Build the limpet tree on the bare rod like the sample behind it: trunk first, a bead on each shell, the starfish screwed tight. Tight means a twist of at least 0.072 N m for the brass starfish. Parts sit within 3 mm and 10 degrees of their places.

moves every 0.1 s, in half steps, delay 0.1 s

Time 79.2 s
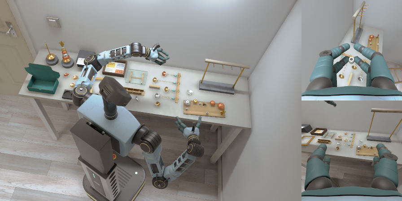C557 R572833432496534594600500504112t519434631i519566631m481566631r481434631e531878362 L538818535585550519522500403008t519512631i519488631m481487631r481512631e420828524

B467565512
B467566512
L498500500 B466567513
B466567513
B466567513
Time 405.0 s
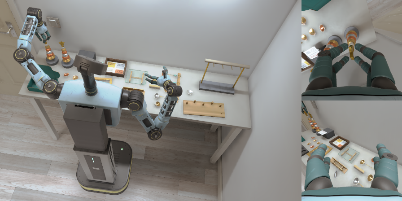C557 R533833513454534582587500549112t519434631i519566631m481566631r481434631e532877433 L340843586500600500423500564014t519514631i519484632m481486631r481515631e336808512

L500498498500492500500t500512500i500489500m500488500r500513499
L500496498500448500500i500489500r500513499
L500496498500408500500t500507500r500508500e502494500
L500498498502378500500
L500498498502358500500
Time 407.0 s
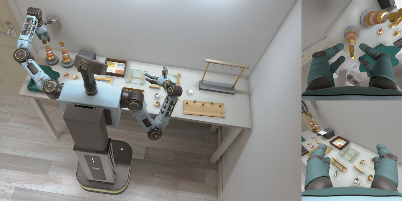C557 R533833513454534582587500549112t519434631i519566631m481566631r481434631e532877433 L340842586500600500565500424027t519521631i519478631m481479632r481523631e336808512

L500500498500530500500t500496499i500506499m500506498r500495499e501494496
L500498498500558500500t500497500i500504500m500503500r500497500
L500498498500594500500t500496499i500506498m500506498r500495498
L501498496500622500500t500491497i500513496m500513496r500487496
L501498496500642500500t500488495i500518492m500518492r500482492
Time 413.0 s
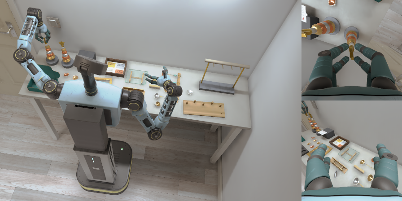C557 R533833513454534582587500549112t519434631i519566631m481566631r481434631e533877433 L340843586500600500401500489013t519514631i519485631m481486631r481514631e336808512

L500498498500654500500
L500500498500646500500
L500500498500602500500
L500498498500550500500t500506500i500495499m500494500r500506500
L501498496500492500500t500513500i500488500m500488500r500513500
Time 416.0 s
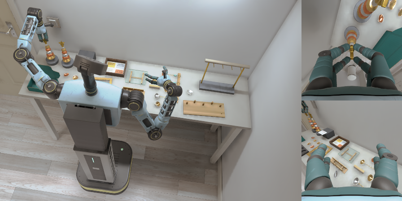C557 R533833513454534582587500549112t519434631i519566631m481566631r481434631e532877433 L340843586500600500519500402004t519510629i519489629m481490629r481511629e336807512

L500498498500654500500t500506502m500494502r500505502
L500500498500654500500t500506503i500495503m500493503r500505503e502498502
L500500498500656500500t500503501i500497501m500496501r500503501
L500500498500656500500t500501500i500498500m500499500r500501500
L501500496500656500500t500499499i500500499r500499499
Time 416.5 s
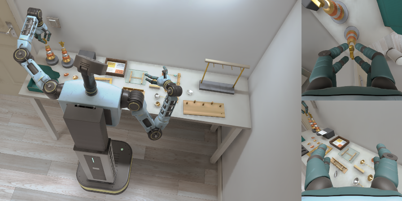C557 R533833513454534582587500549112t519434631i519566631m481566631r481434631e532877433 L340843586500600500419500441015t519515632i519484632m481485631r481516632e336808512

L501500496500654500500i500501499e500496500
L500498498500654500500m500501500
L500498498500656500500r500498500
L500498498500656500500i500502500r500499500
L500500498500648500500
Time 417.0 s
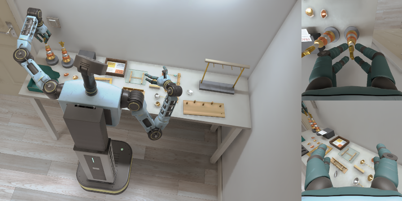C557 R533833513454534582587500549112t519434631i519566631m481566631r481434631e532877433 L340843586500600500405500530014t519514631i519485631m481486631r481515631e336807512

L500498498500610500500
hold
hold
hold
hold
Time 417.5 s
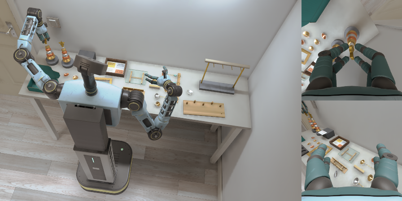C557 R533833513454534582587500549112t519434631i519566631m481566631r481434631e533877433 L340843586500600500437500577013t519514631i519485631m481486631r481515631e336808512

Li500502499
Lt500506500i500495499m500494500r500506500
L501500496500494500500t500512500i500487499m500488500r500512500
L501498496500486500500i500486499
L501498496500464500500i500491500m500492500
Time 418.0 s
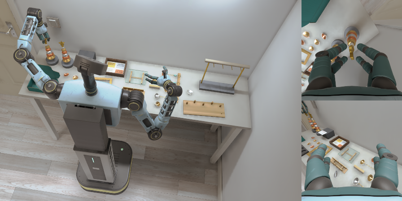C557 R533833513454534582587500549112t519434631i519566631m481566631r481434631e533877433 L340843586500600500436500577028t519522631i519479631m481479631r481521631e336808512

L500496498500438500500i500497500e502494500
L500498498500404502500
L500498498500378502500
L500498498500360500500
L500498498502350500500e500496500
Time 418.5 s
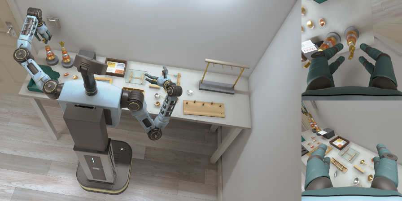C557 R533833513454534582587500549112t519434631i519566631m481566631r481434631e532877433 L340843586500600500406500534037t519526631i519473631m481474631r481526631e336808512

L500498498502346500500
L501498496500346500500
L501498496500346500500
L500498498500344500500
L500498498500344500500e502498500
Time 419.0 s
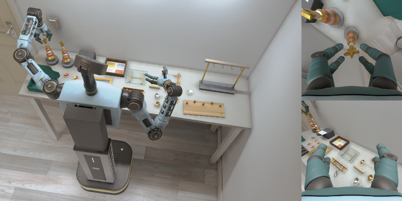C557 R533833513454534582587500549112t519434631i519566631m481566631r481434631e532877433 L340843586500600500429499429037t519526631i519473631m481474631r481527631e336808512

L500498498502344500500
L500498498502344500500
L501500496502344500500
L501500496500346500500e502498500
L500500498500354500500
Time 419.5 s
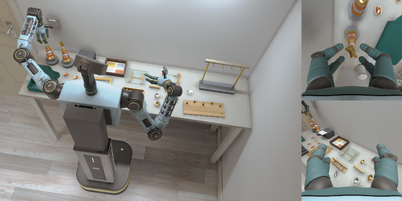C557 R533833513454534582587500549112t519434631i519566631m481566631r481434631e532877433 L340843586500600500526500403037t519526631i519473631m481474631r481527631e336808512

L500498498500394500500
L500498498500442500500t500494500i500505500m500506500r500494500
L501498496500480500500t500488500i500511500m500512500r500488500
L500498498502502500500i500511500
L500500498502530500500t500495500i500506501m500506500r500494500
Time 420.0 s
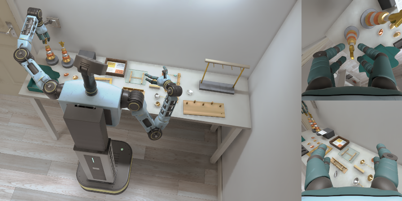C557 R533833513454534582587500549112t519434631i519566631m481566631r481434631e533877433 L340843586500600500565500424020t519517631i519481631m481482631r481518631e336807512

L500500498500558500500t500497500i500504500m500504500r500496500
L500498498500594500500m500503499r500496499
L500498498500622500500t500494498i500508497m500509497r500490497e500496498
L500498498500642500500t500499500i500502500m500501500r500499500
L500498498500650500500t500501501m500499501
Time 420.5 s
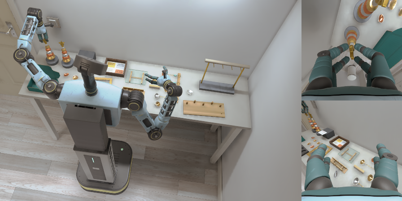C557 R533833513454534582587500549112t519434631i519566631m481566631r481434631e533877433 L340843586500600500520500402009t519512630i519487630m481489630r481512631e336808512

L500500498498654500500
L500500498498654500500
L500500498500656500500
L501500496500656500500m500499500e500498502
L501500496500656500500
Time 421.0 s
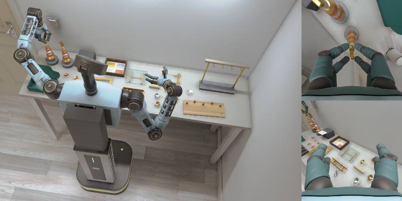C557 R533833513454534582587500549112t519434631i519566631m481566631r481434631e533877433 L340843586500600500426500433012t519514632i519486631m481487631r481515631e336808512

L501500496500656500500
L500500498500656500500
L500500498500656500500e502496500
L500498498500654500500
L500498498500646500500
